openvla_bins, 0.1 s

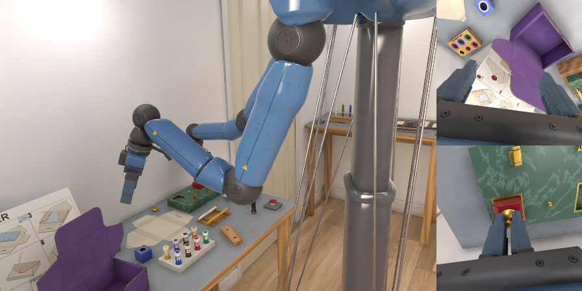R -94 151 1626, 6 95 31, -61 28 -74, 12. L -256 131 1008, -28 92 26, 9 29 -95, 94. Base. Camera 697, -7 -95 -30

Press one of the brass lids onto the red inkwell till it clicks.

128 128 128 128 128 128 0 128 128 128 128 128 128 255 128 128 128
